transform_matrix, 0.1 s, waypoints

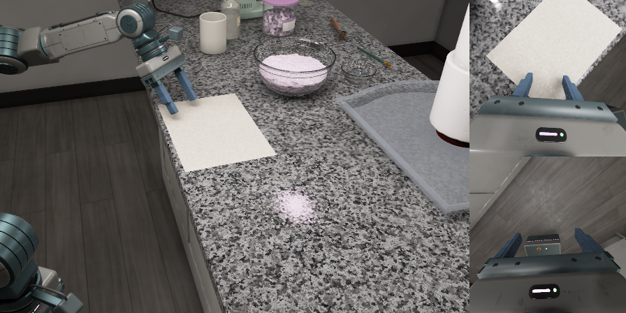R 700 -106 878, 0 0 -100, 0 -100 0, 110. L 673 522 939, 54 -13 -83, -28 -96 -3, 61. Camera 1080 -415 1528, -23 77 -59, 96 29 2
right matrix: 1.000 -0.001 -0.002 0.700 -0.001 -1.000 -0.002 -0.106 -0.002 0.002 -1.000 0.878; gripper: 0.110
left matrix: 0.794 -0.279 0.540 0.673 -0.250 -0.960 -0.128 0.522 0.554 -0.033 -0.832 0.939; gripper: 0.061

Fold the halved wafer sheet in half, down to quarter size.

right matrix: 1.000 -0.001 -0.001 0.700 -0.001 -1.000 -0.001 -0.107 -0.001 0.001 -1.000 0.877
left matrix: 0.804 -0.437 0.404 0.698 -0.421 -0.897 -0.133 0.508 0.421 -0.063 -0.905 0.949; gripper: 0.090
